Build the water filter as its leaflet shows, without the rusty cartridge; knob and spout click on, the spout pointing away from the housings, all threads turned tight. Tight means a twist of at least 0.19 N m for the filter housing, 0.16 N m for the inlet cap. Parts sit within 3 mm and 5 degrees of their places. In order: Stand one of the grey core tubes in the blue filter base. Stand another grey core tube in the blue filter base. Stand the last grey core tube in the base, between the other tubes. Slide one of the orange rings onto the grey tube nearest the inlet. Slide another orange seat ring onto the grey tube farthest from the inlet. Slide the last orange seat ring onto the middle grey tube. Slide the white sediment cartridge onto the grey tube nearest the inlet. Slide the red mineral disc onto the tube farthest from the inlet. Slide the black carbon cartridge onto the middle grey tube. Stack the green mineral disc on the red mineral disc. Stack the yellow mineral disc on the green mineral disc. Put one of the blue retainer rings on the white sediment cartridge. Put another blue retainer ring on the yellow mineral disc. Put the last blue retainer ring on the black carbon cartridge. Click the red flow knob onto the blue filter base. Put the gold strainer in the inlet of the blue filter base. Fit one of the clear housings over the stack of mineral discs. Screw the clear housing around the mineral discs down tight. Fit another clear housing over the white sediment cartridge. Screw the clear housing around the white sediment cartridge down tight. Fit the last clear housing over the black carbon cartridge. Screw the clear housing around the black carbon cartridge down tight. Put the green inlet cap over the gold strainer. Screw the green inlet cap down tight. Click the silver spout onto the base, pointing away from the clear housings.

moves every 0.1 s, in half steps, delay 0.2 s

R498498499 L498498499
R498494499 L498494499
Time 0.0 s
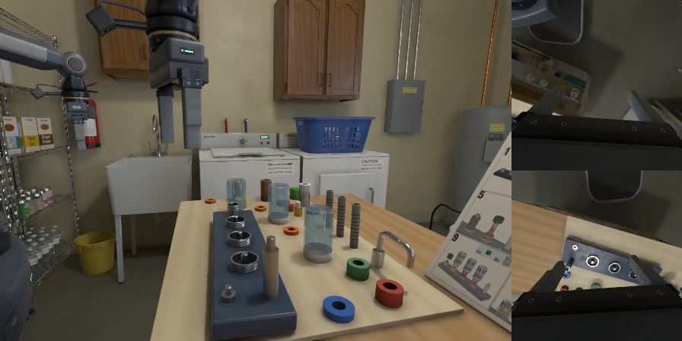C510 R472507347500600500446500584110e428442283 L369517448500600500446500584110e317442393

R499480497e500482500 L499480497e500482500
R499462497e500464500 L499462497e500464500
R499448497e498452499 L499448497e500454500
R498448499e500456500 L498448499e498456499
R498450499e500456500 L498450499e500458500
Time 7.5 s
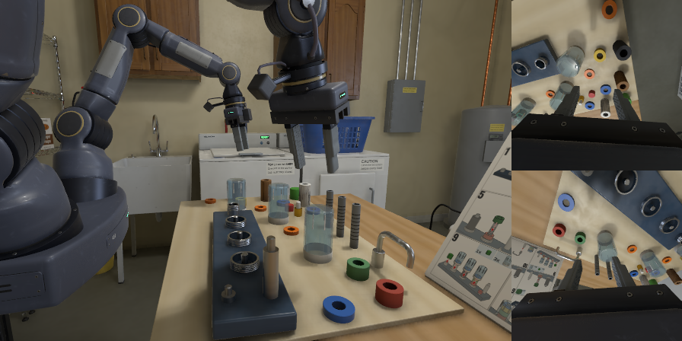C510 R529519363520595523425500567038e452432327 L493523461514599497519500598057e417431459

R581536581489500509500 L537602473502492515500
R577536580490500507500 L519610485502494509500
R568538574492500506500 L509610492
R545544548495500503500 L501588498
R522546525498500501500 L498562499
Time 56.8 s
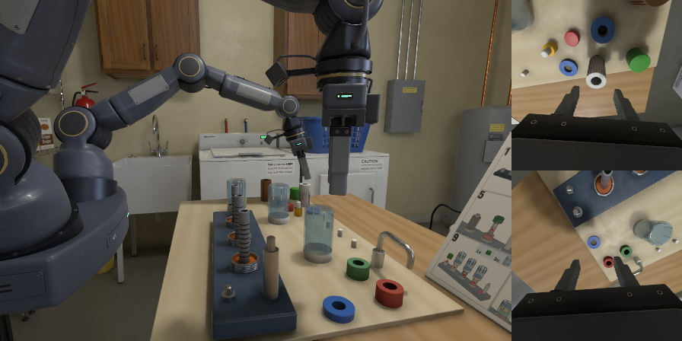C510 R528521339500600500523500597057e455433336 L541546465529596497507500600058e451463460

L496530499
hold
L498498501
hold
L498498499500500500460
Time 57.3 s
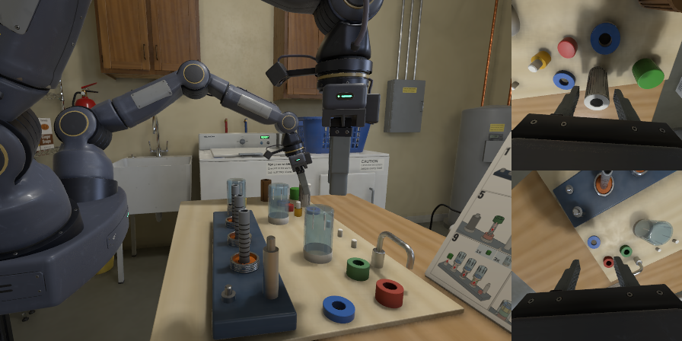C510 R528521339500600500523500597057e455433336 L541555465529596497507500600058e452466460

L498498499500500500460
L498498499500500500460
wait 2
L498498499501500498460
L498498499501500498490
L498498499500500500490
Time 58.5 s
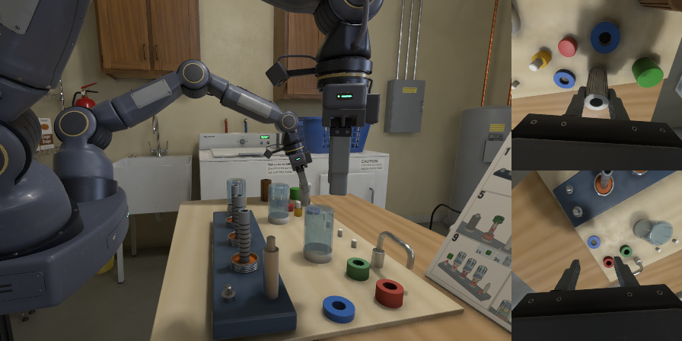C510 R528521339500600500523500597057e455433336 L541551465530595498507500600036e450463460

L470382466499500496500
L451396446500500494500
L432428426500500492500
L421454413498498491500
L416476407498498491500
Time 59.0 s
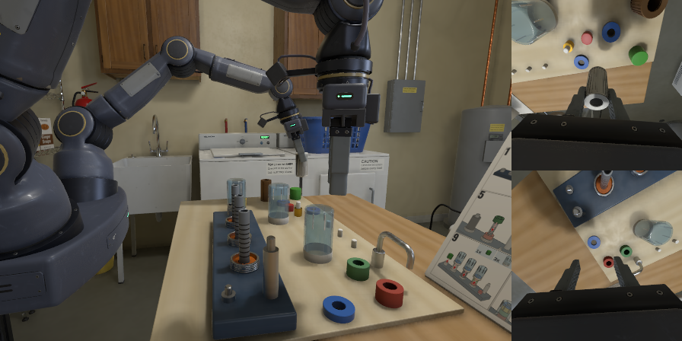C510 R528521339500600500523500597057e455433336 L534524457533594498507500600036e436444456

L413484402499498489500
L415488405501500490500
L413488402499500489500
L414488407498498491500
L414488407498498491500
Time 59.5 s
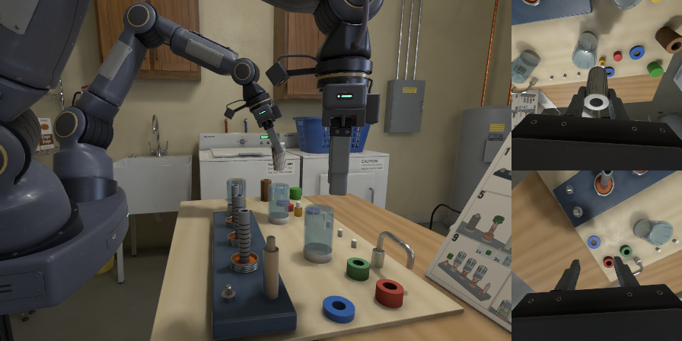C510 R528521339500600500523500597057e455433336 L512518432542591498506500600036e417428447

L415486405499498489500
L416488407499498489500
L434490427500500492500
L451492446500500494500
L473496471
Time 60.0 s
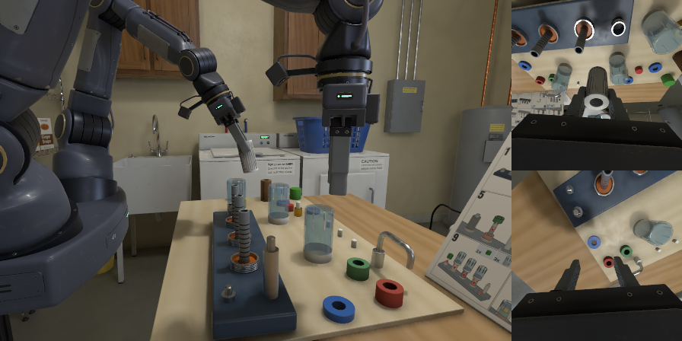C510 R528521339500600500523500597057e455433336 L491516408551586498504500600036e401422436

hold
hold
hold
L490516499
L484534499
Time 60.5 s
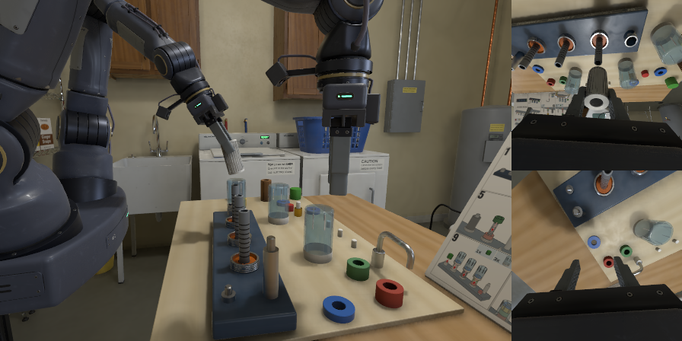C510 R528521339500600500523500597057e455433336 L487515402552585497504500600036e398421435

L487536501
L494526500
L502514501
L508506500499500502500
L512502501502500515500
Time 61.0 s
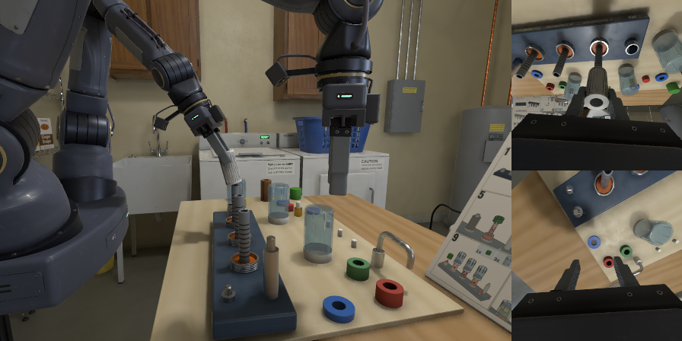C510 R528521339500600500523500597057e455433336 L485522402552585498504500600036e401422431

L512504501502500528500
L510506501501500534500
L506506500499500531500
L502502501499500518500
L498500499
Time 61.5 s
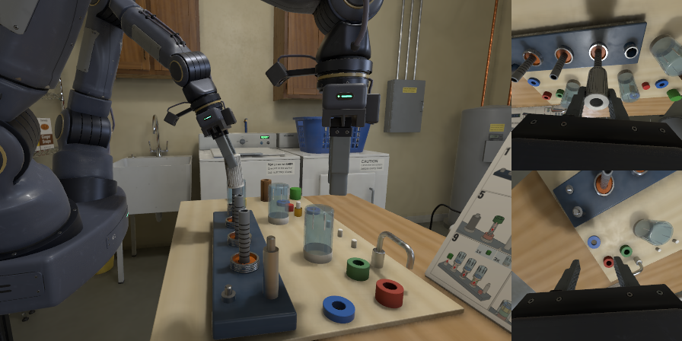C510 R528521339500600500523500597057e455433336 L488524402535594499504500600036e411425434

hold
hold
L499522502
L499546502
L498570501
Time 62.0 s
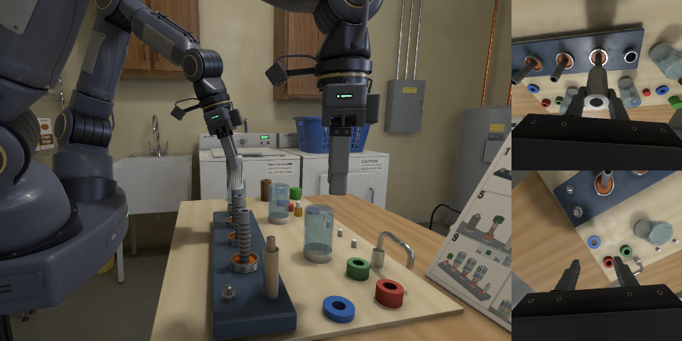C510 R528521339500600500523500597057e455433336 L488524402530595498504501600036e413426434

L498580501
L496572501
L496554501
L498528501
hold
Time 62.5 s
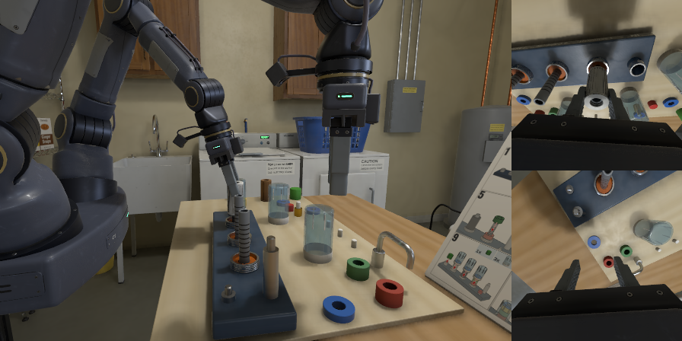C510 R528521339500600500523500597057e455433336 L489542402530595498504500600036e422431428

L498498501
hold
hold
L498498499500500500522
hold
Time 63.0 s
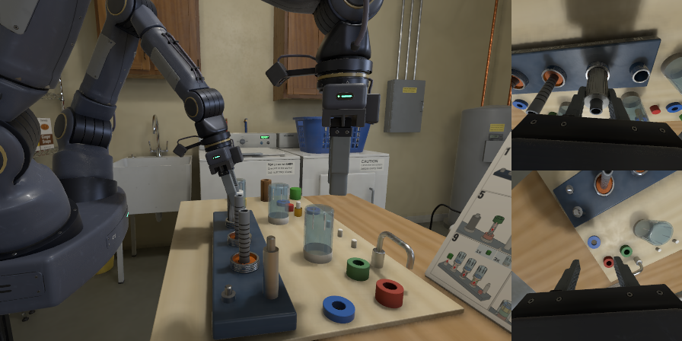C510 R528521339500600500523500597057e455433336 L488545402530595498504501600036e423431427

hold
hold
hold
hold
R501502502 L498494501
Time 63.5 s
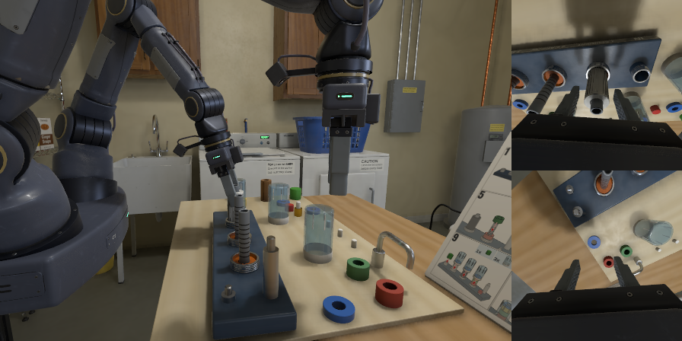C510 R528521339500600500523500597057e455433336 L489545402530595498504500600058e423431427

R520518504 L498468501
R543540508 L497434503
R571566512 L498400508
R585584516 L496384520501500502500
R581600515 L496396551500502506500
R566606510 L492428585501502511500
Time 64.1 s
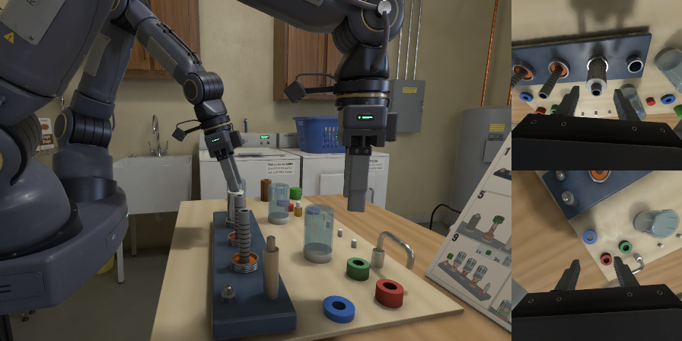C510 R539531341499600500523500597057e469445341 L488529403530595498504501600058e413426435

R540594507 L491474612501502513500
R518572503 L488512621501502513500
R504540501 L488534628502502513500
L489538626502504513500
L489540626502502515500
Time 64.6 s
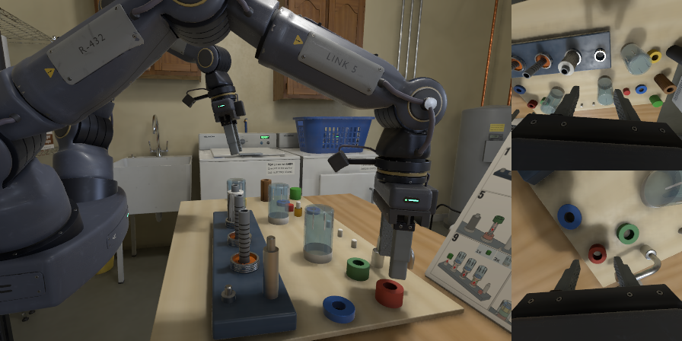C510 R551555343499600500523500597057e481461343 L487520428521598498506501600058e409425450

L490540624500502515500
L488542628502502515500
L490540624502502513500
L491542620502502513500
L490546614501502511500
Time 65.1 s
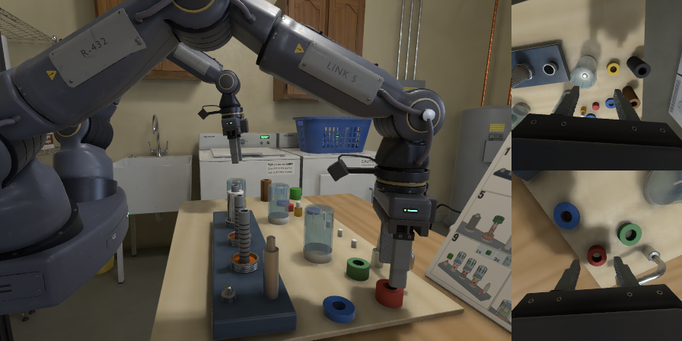C510 R551555343500600500523500597057e481461343 L485531460508600499509501600058e414430461

L492552579502502509500
L494552542
L498532514
hold
hold
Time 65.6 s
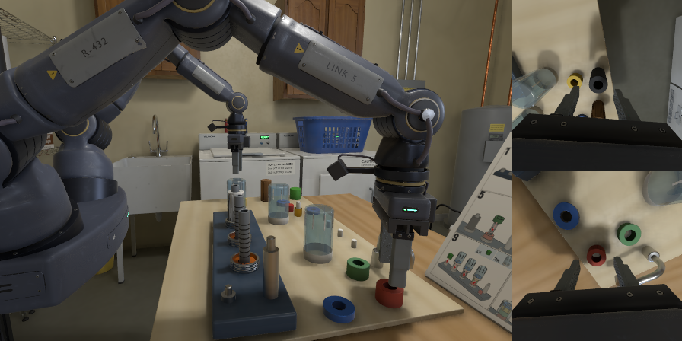C510 R551555343500600500523500597057e481461343 L483543481500600499510501599058e422437468

L498498499
R498502499
R498516499
R498532499
R496540499
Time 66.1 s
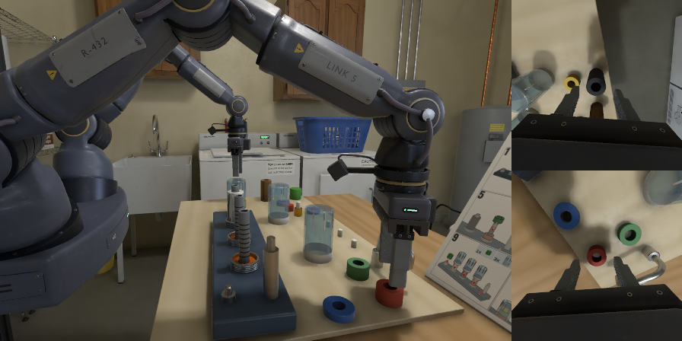C510 R551556343500600500523500597057e482462343 L483544481500600500510500599058e422437467

R498536499
R498522499
hold
hold
hold
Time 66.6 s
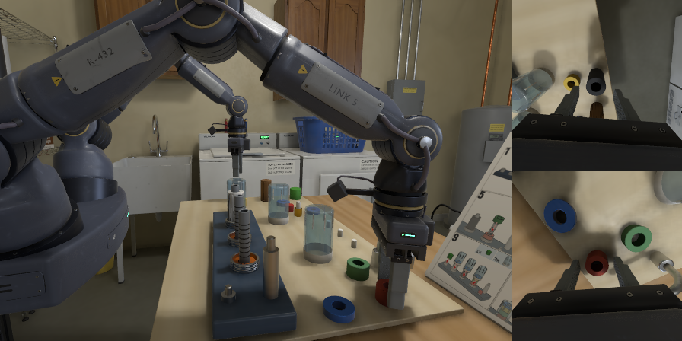C510 R551564343500600500523500597057e484466343 L483544481500600500510500599058e422437467

R498498501499500498460
R498498501498500499460
R498498499500500500460
R498498499500500500460
R498498499500500500460
hold
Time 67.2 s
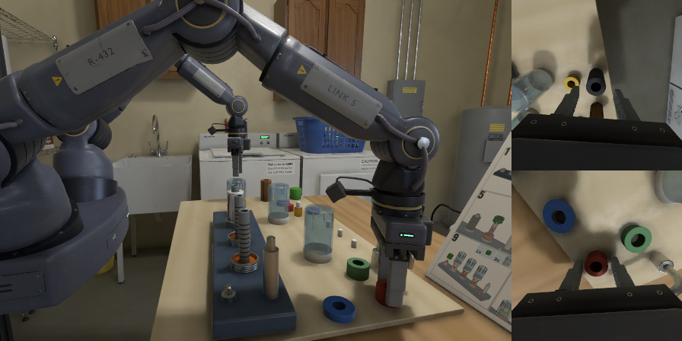C510 R551564343500600500523500597036e483465343 L483544481500600500510500599058e422437467

R494482500
R489454501501498498500
R467430505499496496500
R434422512498496491500
R407422521497494489500e412390510
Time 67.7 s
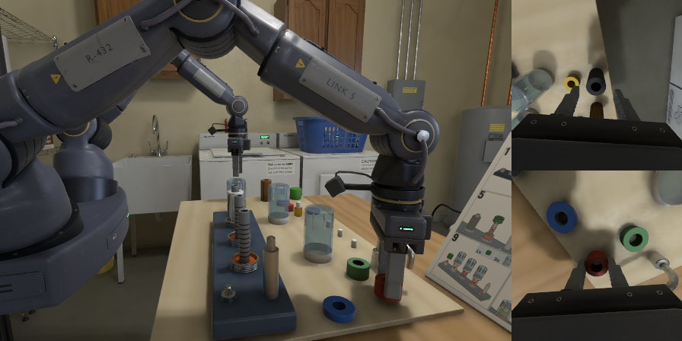C510 R550558343501600500522500597036e479458343 L483544481500600500510500599058e422437467

R393424524497492489500
R391424523497490489500
R394426522498490487500
R394428522498492487500
R393426524497492489500
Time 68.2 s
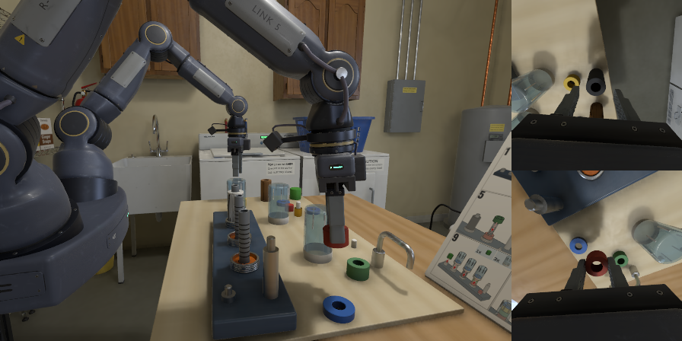C510 R526539349512599498515500599036e453432342 L483544481500600500510500600058e422437467

R398430523499492489500
R405438521499492489500
R425464514498494491500
R452500509
R478520504499498498500
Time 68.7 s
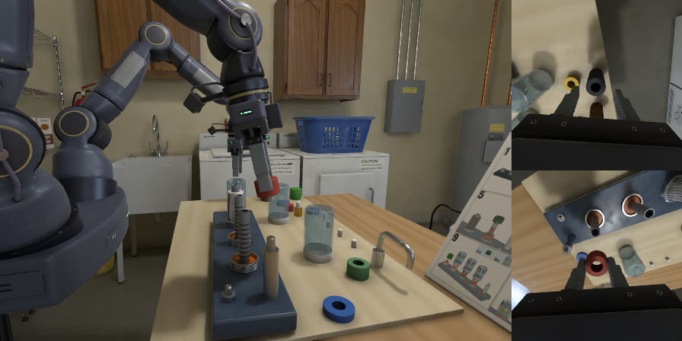C510 R500522355523597499508499600036e425422327 L483544481500600500510500599058e422437468

R491514502
R496502499500500500500
hold
R498498499
R494508500
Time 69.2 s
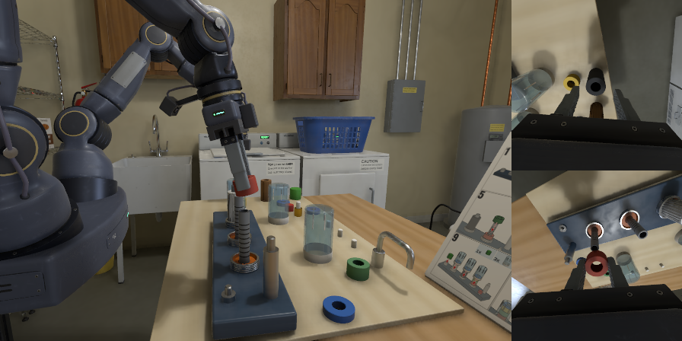C510 R496524356525597498507500600036e425422327 L483544481500600500510500599058e422437467

R484526498
R483536495
R488532497
R498520499
R504508499
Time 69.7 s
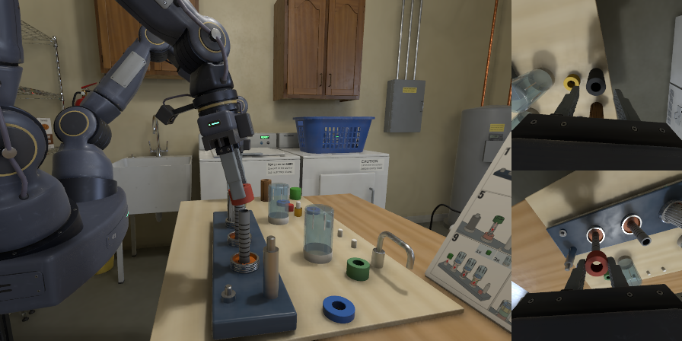C510 R493530355525597498507500600036e426422329 L483544481500600500510500599058e422437467

R507504498500500506500
R505504497502500521500
R502504499503500532500
R500506500503500534500
R496504501501500525500
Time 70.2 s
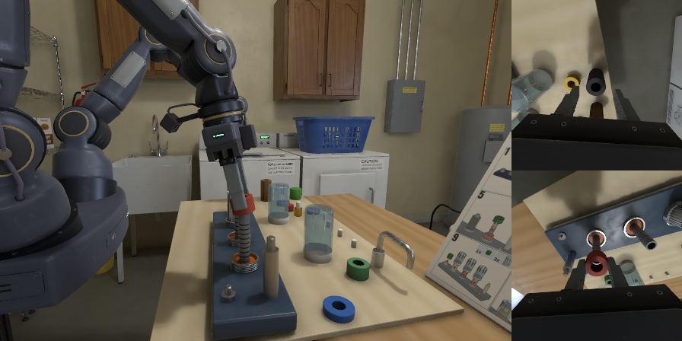C510 R495532355515599499507500600036e433423333 L483544481500600500510500599058e422437467

R496502501
R496498499501500502500
R498498499
hold
R498512499
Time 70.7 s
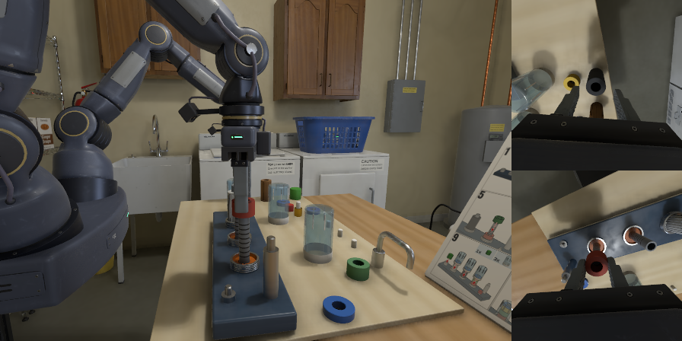C510 R494533355500600500507500600036e437424335 L483544481500600500510500599058e422437467

R499534498
R498558499
R498578499
R498578499
R499564498
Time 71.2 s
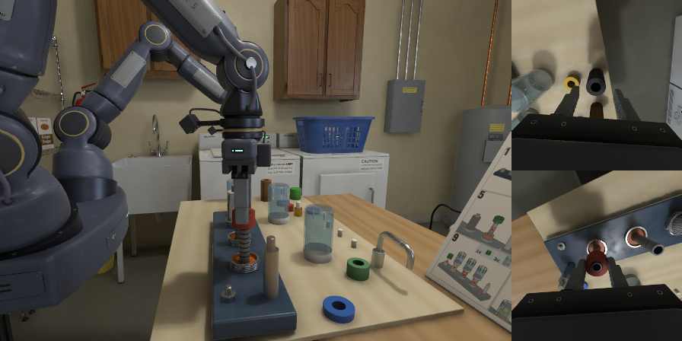C510 R495542355500600500507500600036e444427340 L483544481500600500510500599058e422437467

R498540499
hold
hold
R498498499
hold
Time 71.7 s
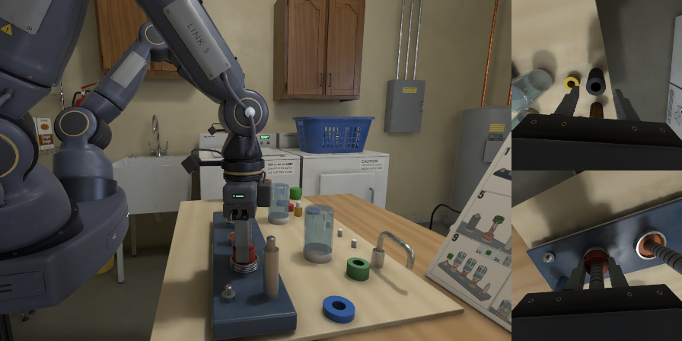C510 R495554355500600500507500600036e451431343 L483544481500600500510500599058e422437467

hold
hold
R499498498
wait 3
R498500499500500500521 L497524497
R498500499500502500500 L497548497
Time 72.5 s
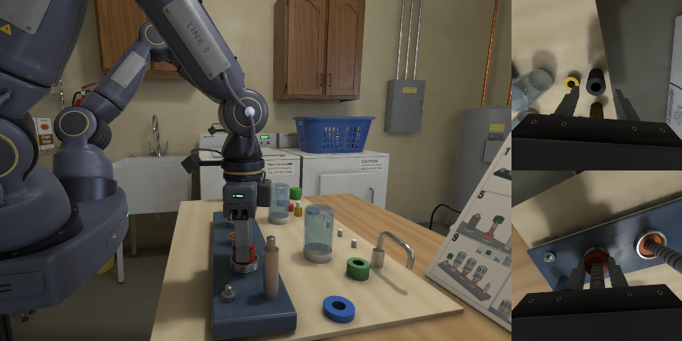C510 R495554355500600500507500600036e451431343 L483544481500600500510500599058e422437467

L496558499
L498548499
L496530499
hold
hold
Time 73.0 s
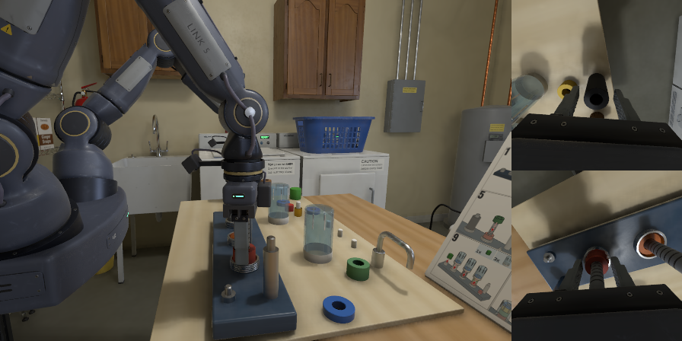C510 R495554355500600500508500600057e451431343 L483556481500600500510500599058e428442469

hold
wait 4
L501498498
hold
hold
hold
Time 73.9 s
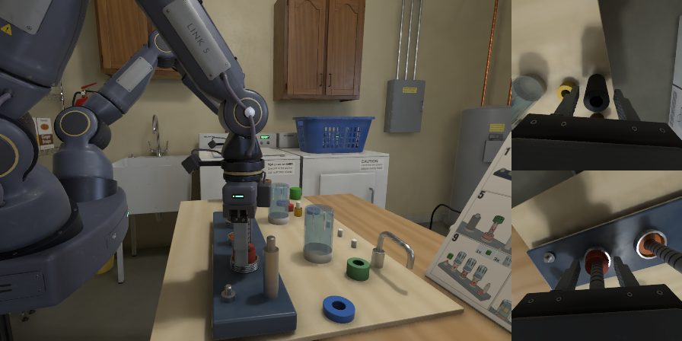C510 R495554355500600500508500600057e451431343 L483555481500600500510500599058e428442469

R498472499 L498500499500502500460
R501442498 L498500499500502500460
R510412493500502500500 L496498499500500500460
R524398482500506500500 L498498499500500500460
R544404469500510500500 L498498499500500500462
R563416455500514500500
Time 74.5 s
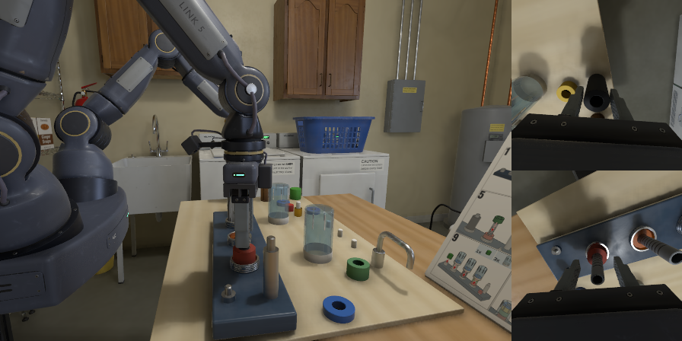C510 R496541354500600500509500600057e442426337 L483556481500600500511500599038e428442469

R578440445500520500500
R588460440500522500500
R593476437499522502500
R592480439500522500500
R572486452500518500500
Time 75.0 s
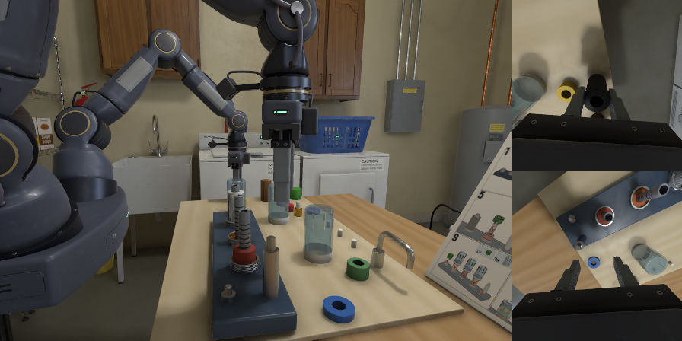C510 R516524341500600500524500597057e448429336 L483556481500600500511500599038e428442469

R550490464499512498500 L498494499
R524494480499506498500 L498470499
L498438499
R498498499 L498404499
R498500499500500500500e505504510 L497384495
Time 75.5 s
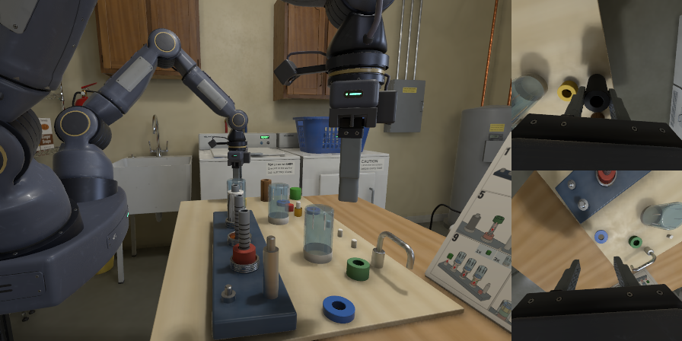C510 R530521332500600500535500594057e456434336 L483554481500600500511500599038e427441469

L499374481501500498500
L501384461
L501402430499502496500
R498498499 L503430401498504493500
L504462383498504493500
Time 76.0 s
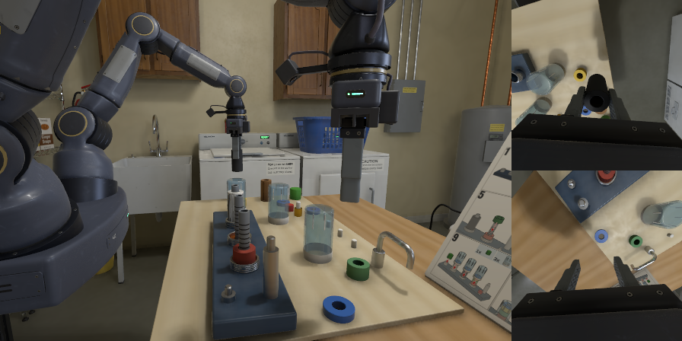C510 R530521332500600500535500593057e457434337 L484523475502600500511500599038e411430463

L507484375498504491500e495486461
L507496373498504491500
L506498371498504491500
L505498373498504491500
L506498371498504491500
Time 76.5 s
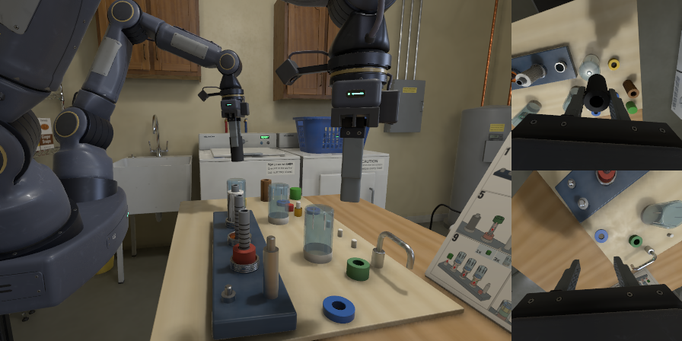C510 R530521332500600500535500594057e457434337 L485516445509600499514500599038e409426454

L505500373496504491500
L505500374496504491500
L504500370496506491500
L505498373498506491500
L507498375498504491500
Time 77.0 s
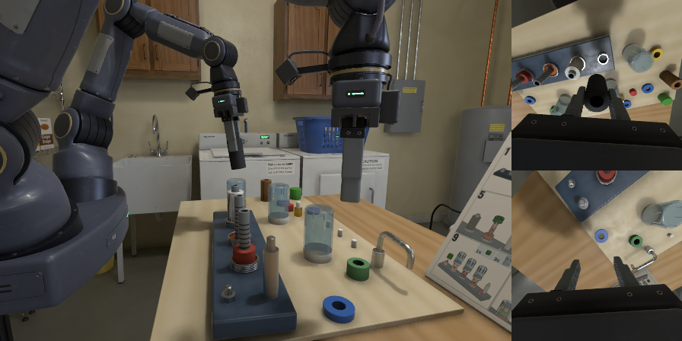C510 R530521332500600500535500594057e457434337 L487516411516599497518500598038e413426442

L505498379498504491500
L503498403498504491500
L501498432498502493500
L500498463
hold
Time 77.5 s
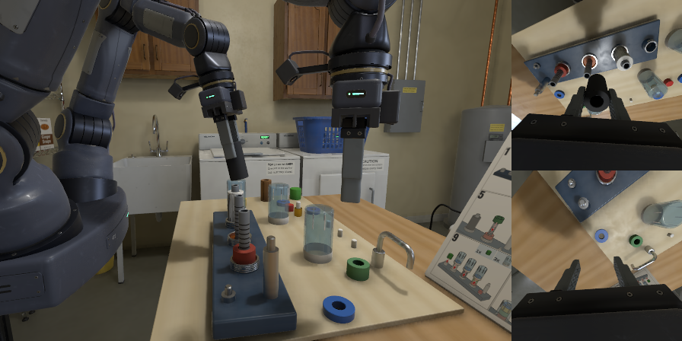C510 R530521332500600500535500594057e457434337 L489516382523597496522499598038e418428427

L498498501
hold
hold
hold
L497498503
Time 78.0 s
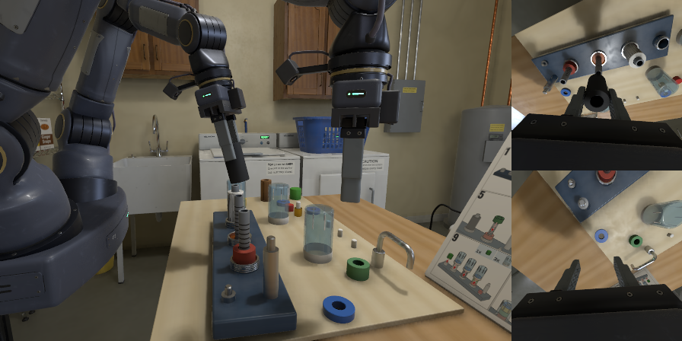C510 R530521332500600500535500594057e457434337 L489516378524597495521500598038e418429426

R497496503 L496498505
hold
hold
hold
L491518504
L486536506
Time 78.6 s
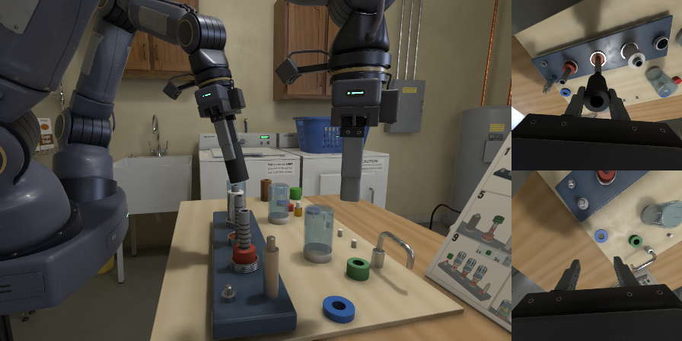C510 R530521332500600500535500594057e457434337 L489516379524597495521500598038e418428426

L488538507
L495524505
L501512502
L506504500499500502500
L511502499502500513500
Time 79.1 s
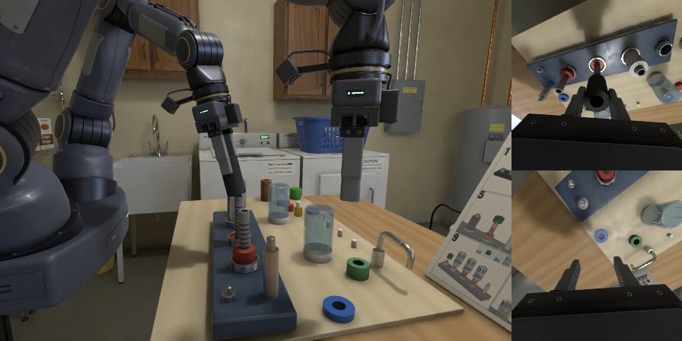C510 R530521332500600500535500594057e457434337 L488523380524597495521500598038e419429425

L511504497507500527500
L509504498507502533500
L504504499506502531500
R496498501 L500502500503500518500
L498500499
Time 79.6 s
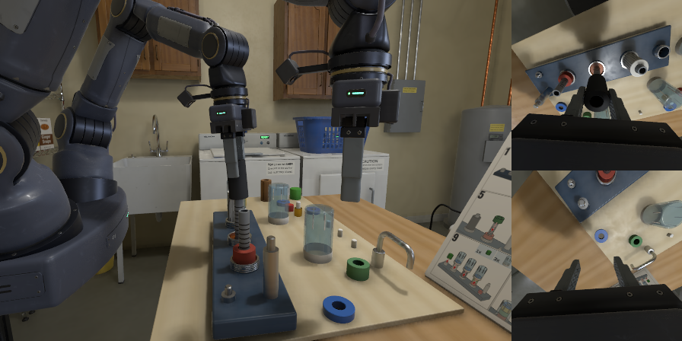C510 R530521332500600500535500594057e457434337 L491524379503600499522500598038e430436422

hold
hold
L498522501
L498548501
L498572501
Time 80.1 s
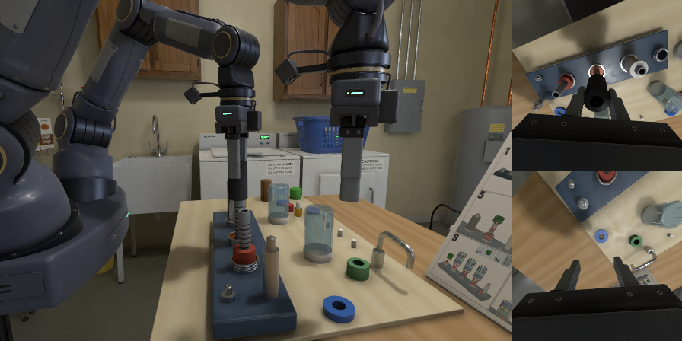C510 R530521332500600500535500594057e456434337 L491526379500600500522500598038e432438421

L498578501
L498572501
L498552501
L498528501
hold
